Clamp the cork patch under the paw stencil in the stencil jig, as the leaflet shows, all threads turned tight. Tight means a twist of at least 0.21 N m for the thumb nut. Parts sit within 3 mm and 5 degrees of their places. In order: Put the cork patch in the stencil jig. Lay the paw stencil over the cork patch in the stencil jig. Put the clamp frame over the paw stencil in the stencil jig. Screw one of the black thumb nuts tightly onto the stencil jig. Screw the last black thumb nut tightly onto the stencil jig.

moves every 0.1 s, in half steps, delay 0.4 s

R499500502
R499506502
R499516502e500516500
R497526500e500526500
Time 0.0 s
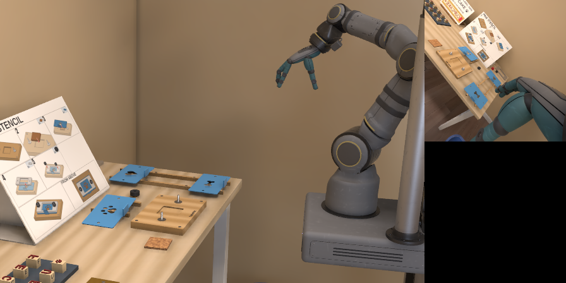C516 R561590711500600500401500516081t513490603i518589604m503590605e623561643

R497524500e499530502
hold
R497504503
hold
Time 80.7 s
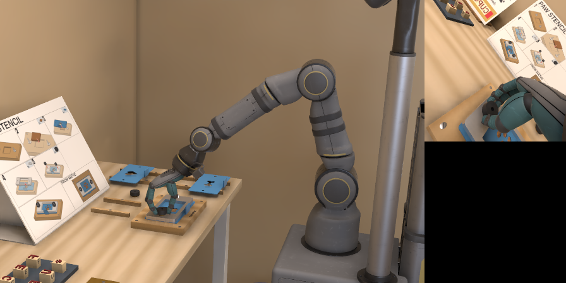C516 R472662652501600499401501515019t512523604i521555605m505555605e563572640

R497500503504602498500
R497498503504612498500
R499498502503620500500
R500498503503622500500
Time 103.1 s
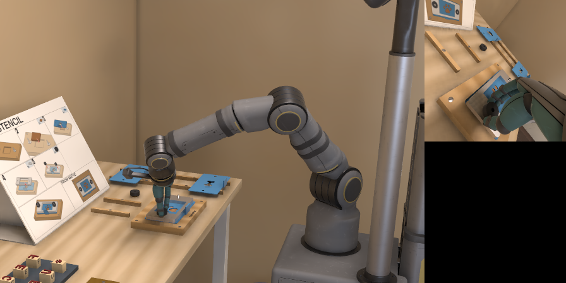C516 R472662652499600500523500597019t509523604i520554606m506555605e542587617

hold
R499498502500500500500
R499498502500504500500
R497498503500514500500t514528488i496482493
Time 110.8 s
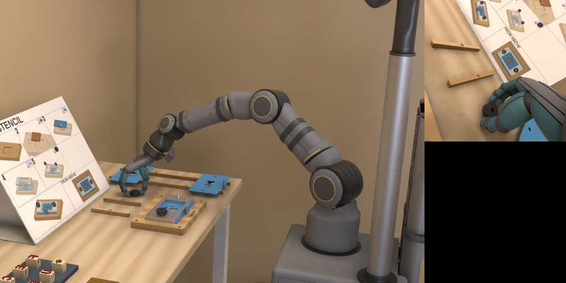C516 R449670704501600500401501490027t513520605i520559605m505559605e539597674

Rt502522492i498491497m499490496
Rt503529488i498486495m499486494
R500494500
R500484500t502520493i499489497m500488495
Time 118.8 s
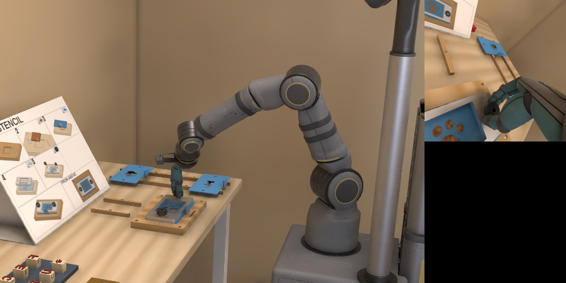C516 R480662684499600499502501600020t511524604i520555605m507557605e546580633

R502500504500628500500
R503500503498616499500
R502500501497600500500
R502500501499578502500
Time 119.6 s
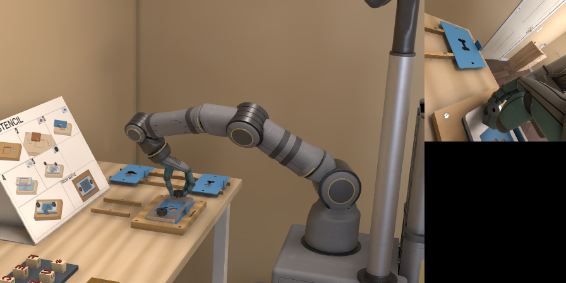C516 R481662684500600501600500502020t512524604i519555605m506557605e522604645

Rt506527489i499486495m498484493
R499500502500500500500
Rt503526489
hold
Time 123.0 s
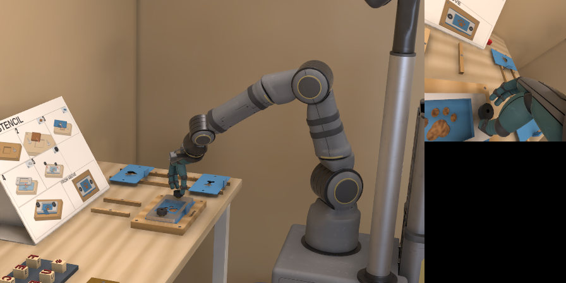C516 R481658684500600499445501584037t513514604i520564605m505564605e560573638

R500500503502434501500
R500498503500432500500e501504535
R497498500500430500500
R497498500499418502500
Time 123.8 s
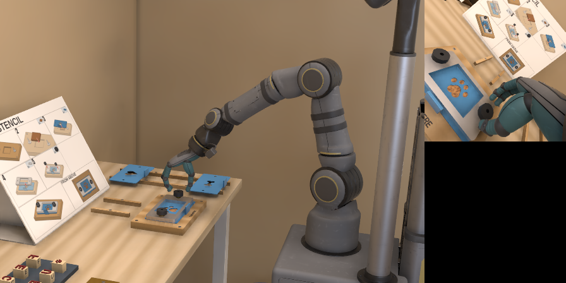C516 R481658684501600500400501502037t513514604i520564605m505564605e565573650

R502500501500368500500
R503500500500370500500
R503500500498370499500
R502502501500370500500
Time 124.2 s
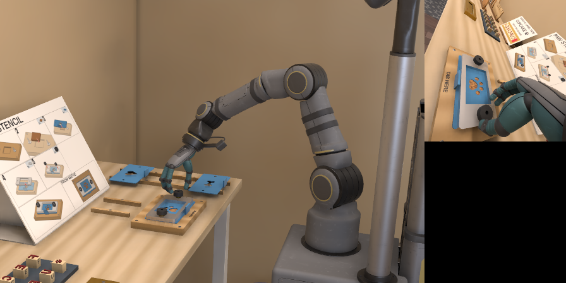C516 R481658684500600500428500430037t513514604i520564605m505564605e556580664

R500502500501370498500
R500508500501376498500
R501514498501388498500
R501516498498410499500
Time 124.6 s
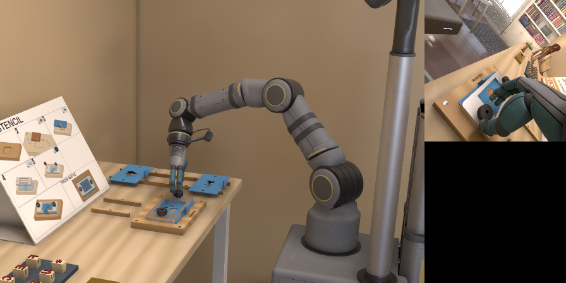C516 R481658684500600500503500400037t513514604i520564605m505564605e544593673

R501514498500432500500
R500508500500458500500
hold
R500500500501494498500
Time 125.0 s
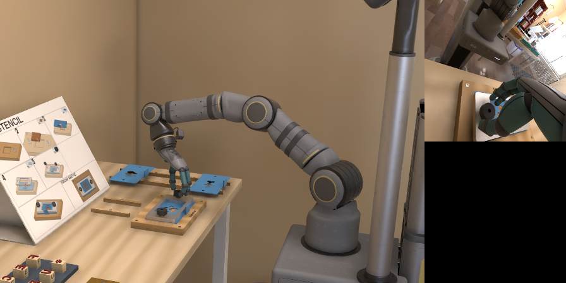C516 R481660684500600501568500427037t513514604i520564605m505564605e533603672

hold
hold
Rt500501500m500499500
Rt500505500i500495500m500495500
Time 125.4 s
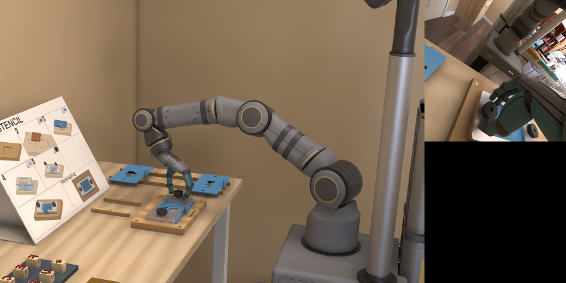C516 R481662684500600501581500441037t513514604i520564605m505564605e531605670

hold
Ri500495500m500495500
Rt499504500i500495500m500495500
Ri500495500m500495500
Rt500504500i500495500m500495500
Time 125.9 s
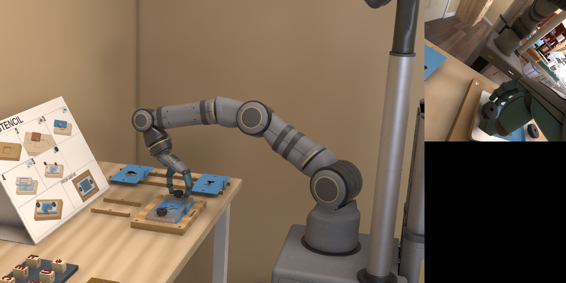C516 R481662684501600501581500441030t513518604i520560605m505560605e531605670

Rt500499500i499500500m500495500
Rt500505499i499497499m500497499
Rt501517496i498492498m500493497
Rt502526491i498487496m500489494
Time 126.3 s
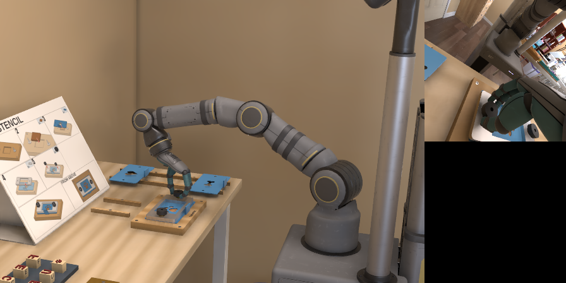C516 R481662683501600501581500441024t513519605i520556606m505554606e531605670

R500500503499514502500t502520494i499490497m500491496
R502500501500534500500t502520494i499489497m500490496
R502500501500566500500
R499500502500596500500
R499500502500618500500t504523492i498488496m499489495
R499500502500626500500t505525491i498487496m499487495
R499500502500630500500t505528489i498486495m499486494
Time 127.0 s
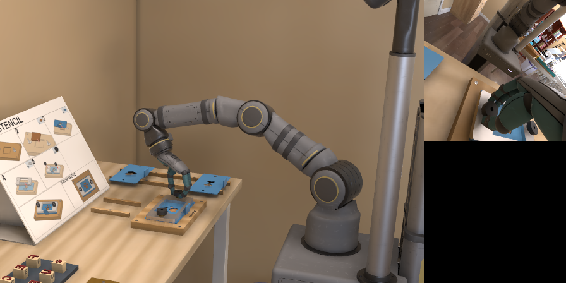C516 R481662684500600501572500431020t511522604i520555605m506554605e533604672

R500498503499630502500
R502498501499630502500i497486495
R502500501500630500500t505528489
R502500501500630500500
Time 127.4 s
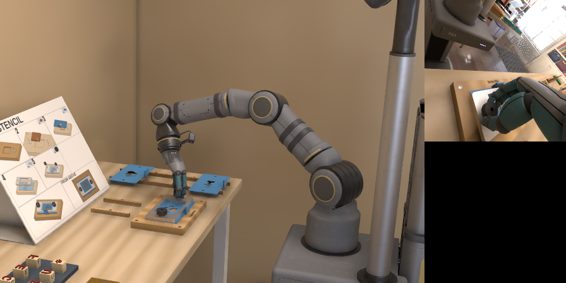C516 R481662684501600501520501402020t511522604i521555605m506554605e540597674

R502500501500630500500
R502500501500630500500
R503500500500630500500
R503500500500616500500
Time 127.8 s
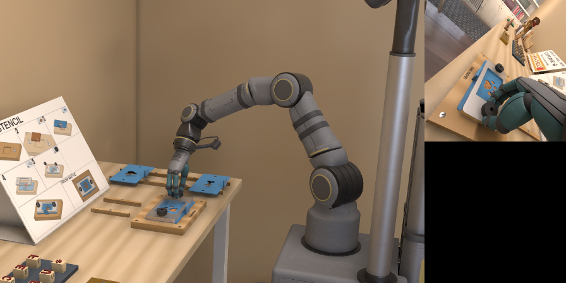C516 R481662684501600500434501425020t511522604i520554605m506554605e556581666

R503500500502592501500
R501500498500574500500e504490453
R501500498500564500500
R500500497500562500500
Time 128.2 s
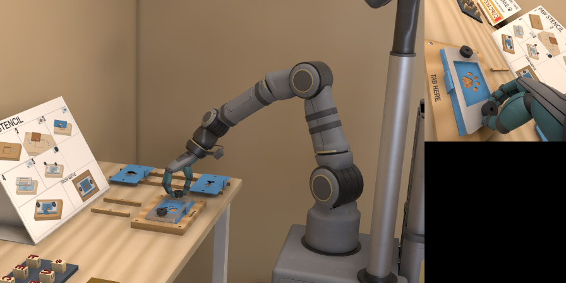C516 R481662684501600499400501496020t512522604i520555605m506554605e564574652

R501500498500562500500e487500460
R500500497501564498500t506527489
R498500499501564498500
R500500500503578500500
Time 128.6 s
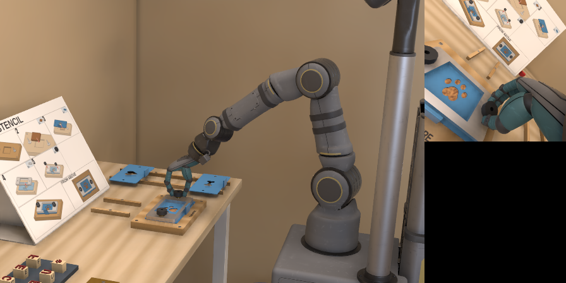C516 R481662684500600498410501543020t512522604i520555605m506554605e564572645

R500500500503600500500
R498500499503618500500
R498500499501628498500
R498500499501630498500
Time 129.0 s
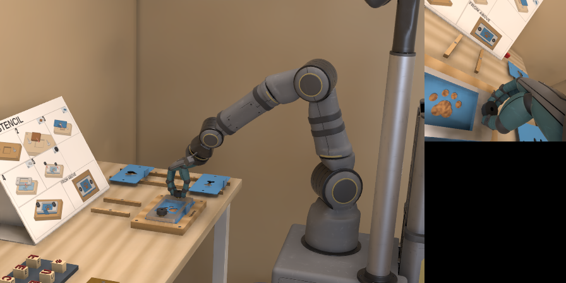C516 R481662684500600498433501574020t513522604i520555605m506554605e560573638

R498500499501630498500
R497500500501628498500
R497500500500628500500
R497500500500630500500
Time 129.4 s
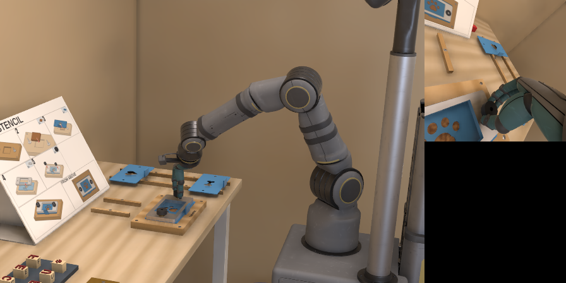C516 R482662684499600499500501600020t513522604i520555605m506553605e546580628

R497500500500630500500
R497500500498620499500
R499500502498604499500
R499500502498582499500
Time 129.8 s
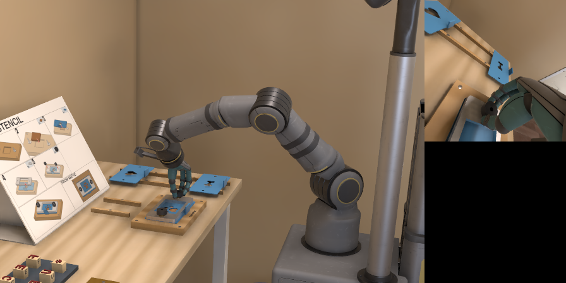C516 R482662684499600500572501569020t513522604i520555605m506553605e530594629

R500500503500560500500
R500500503500540500500
hold
hold
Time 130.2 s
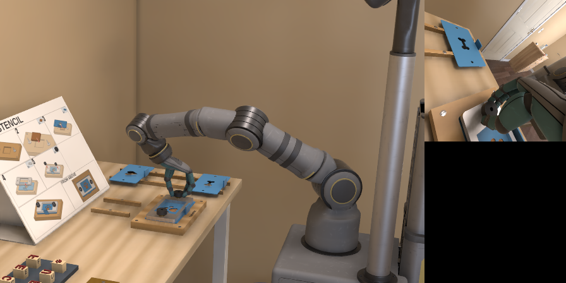C516 R481662683500600501600500504020t513522604i520555605m506553605e521605641

hold
Rt503522493i499489497m499490496
Rt501508498i500496499m499496498
Rt500499500i500501500m500501500
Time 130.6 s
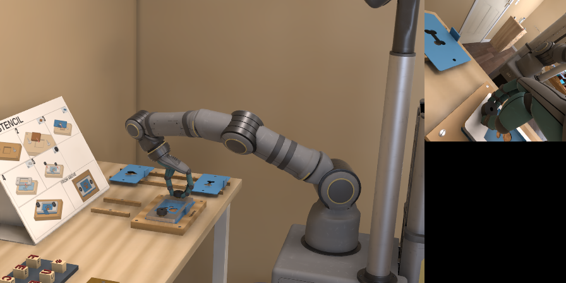C516 R481662683500600501598500481020t513522604i520555605m506553605e521607644

Rt500499500i499501500
Rt500498500i499502500m501502500
Ri500502500m500502500
Rt501495500i500506500m500507500
Rt500494500i500507500m500510500
Rt500496500i500505500m500507500
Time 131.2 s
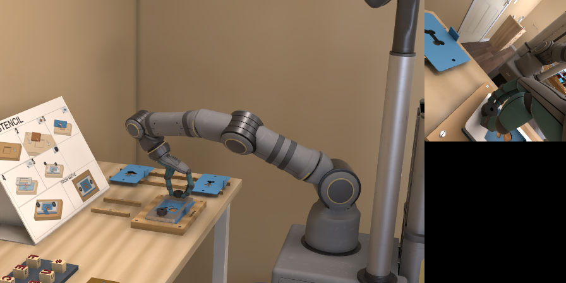C516 R481662684500600501598500481024t513519604i520557606m506556606e521607644

hold
R500498500500498500500m499500500
R500490500500484500500
R502484501500466500500
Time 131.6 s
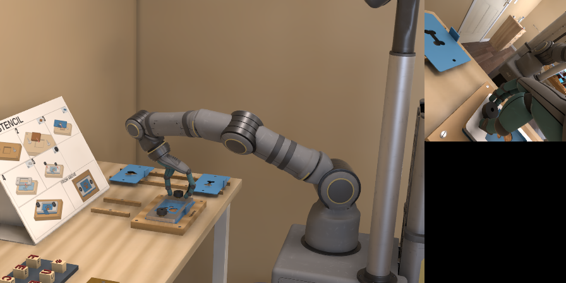C516 R481662684500600501598500481037t513514604i520563606m506564606e521607644

R502480501500444500500
R502482501500424500500
R500488500500400500500
R502494501500382500500
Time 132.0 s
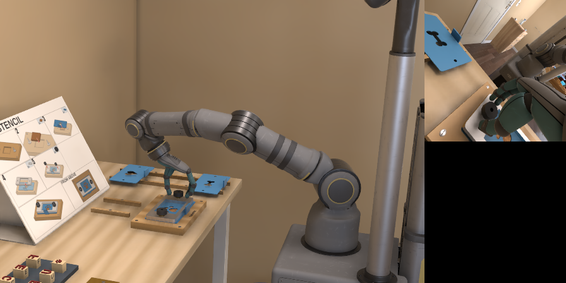C516 R481661684500600501599500486037t513514604i520564606m505565606e521606644

R500498503500372500500
R500498503500370500500
R499498502500368500500
R500498500500368500500
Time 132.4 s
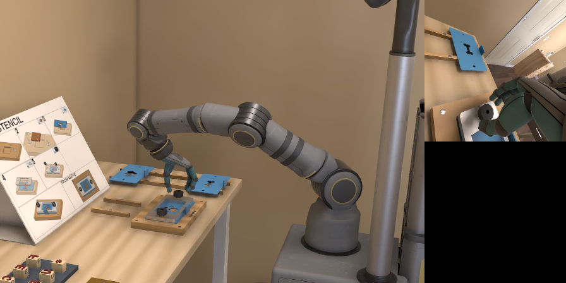C516 R481659684499600500589501545037t513514604i520564606m505564606e527596632

R500500500500368500500
R499500502500370500500
R499502502500370500500
R498502499499374502500
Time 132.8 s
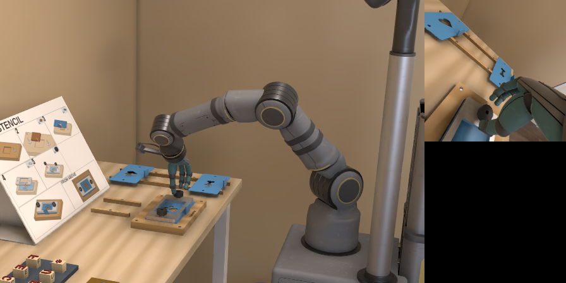C516 R481658684499600499536501593037t513514604i520564606m505564606e539586627

R500500500499394502500
R499498502500416503500
R497498503500432503500
R497498503500436500500e514498533
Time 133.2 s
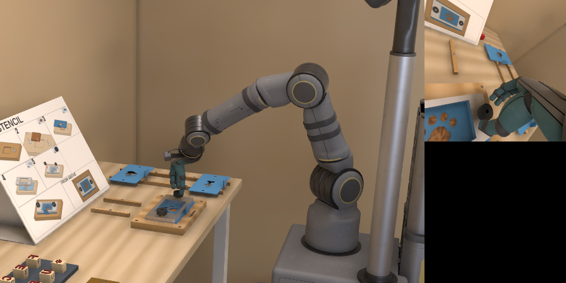C516 R481659684501600499447502585037t513514604i520564606m505564606e560573637

R499498504500434500500
R499498504500430500500
R499498502499428502500e497506534
R497498500499424502500
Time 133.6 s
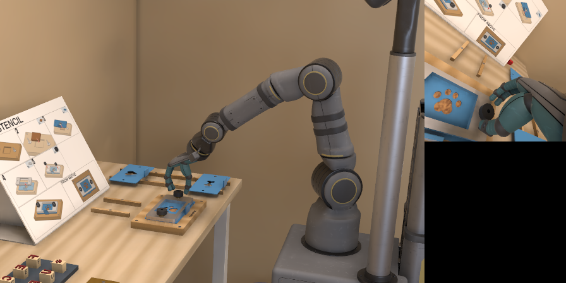C516 R481659684500600499414501551037t513514604i520564606m505564606e565572643

R497498500499406502500
R497498500500386500500
R497500500500372500500
R500500500499368502500
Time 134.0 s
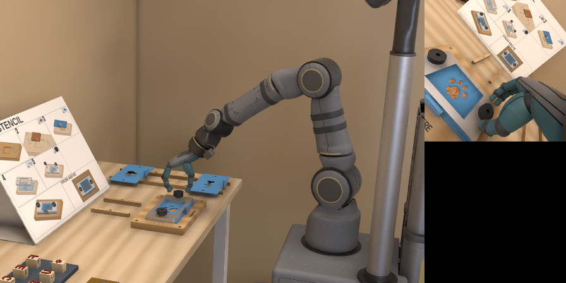C516 R481659684501600499401501515037t513514604i520564606m505564606e565572647

R502502501499368502500
R502502501500368500500
R502502501500370500500
R501500498498370499500
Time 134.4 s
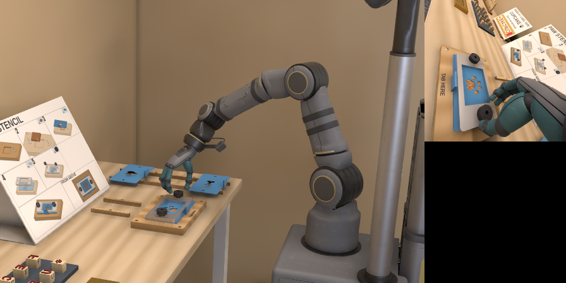C516 R481658684501600500421501438037t513514604i520564606m505564606e556578660

R501500498498370499500
R501504498501372498500
R500510500500382500500
R500516500500398500500
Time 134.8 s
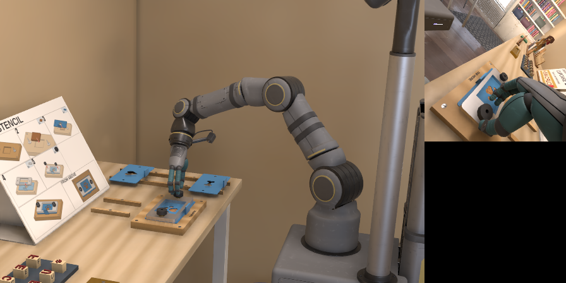C516 R481659684500600500493500400037t513514604i520564606m505564606e544591670

R502516501500422500500
R501512498501444498500
R501506498500470500500
R500502500500488500500
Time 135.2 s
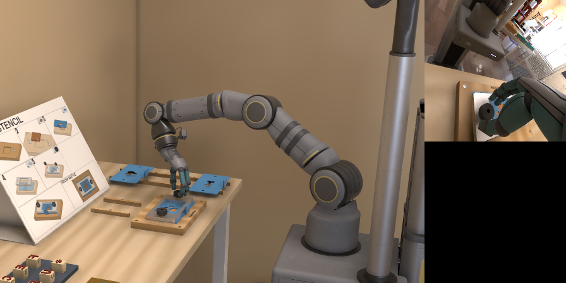C516 R481660684500600500563500422037t513514604i520564606m505564606e533602670

hold
hold
hold
Rt500504500i500496500m500496500
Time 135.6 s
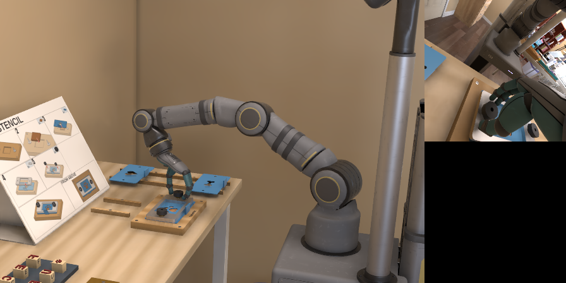C516 R481662684500600500581500441037t513514604i520564606m505564606e530604669

Rt500505500i500494500m500494500
Rt500505500i500494500
Rt500504500i500494500m500494500
Rt500504500i500494500m500494500
Rt500504500i500494500m500494500
Rt500499500i500499500m500494500
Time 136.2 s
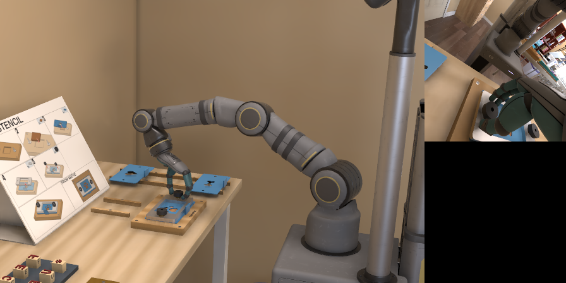C516 R481662684500600501581500441030t513517604i520560606m505560606e530604669

Rt500507498i499495498m500496498
Rt501518495i498490497m500492496
Rt503528490i498485495m499488494
R500498500500504500500t503524492i498487496m499489495
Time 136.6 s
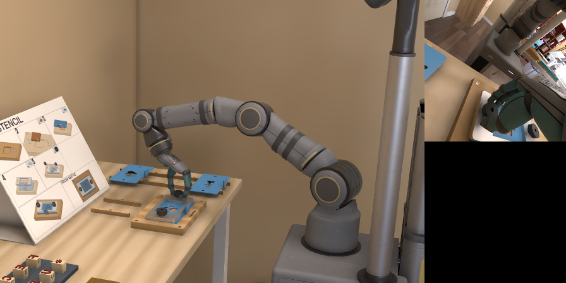C516 R481662684500600500580500441023t513519605i520555606m505554606e530604669

R500498500500524500500
R500498500500550500500
R500500500500582500500
R500500500500606500500
R500498500500622500500
R499498502500628500500
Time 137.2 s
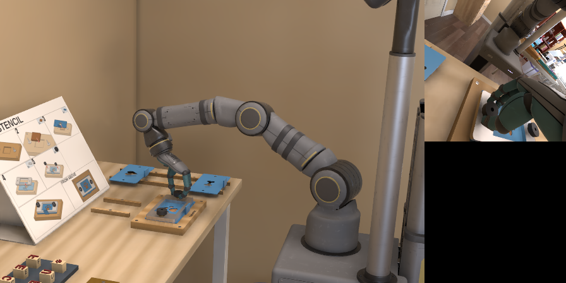C516 R481662684500600501575500434020t513522604i521554606m504554605e531604670

R499498502500628500500
R499498502500628500500
R499498502500628500500
R499498502500628500500t503526490i497485495m500488495
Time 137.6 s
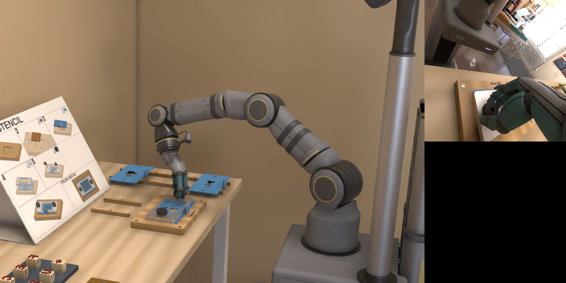C516 R481662684501600501529501404020t513522604i521554606m504554605e538598672

R500500500502628501500
R500500500502628501500
R502500501502628501500
R500500503500622500500
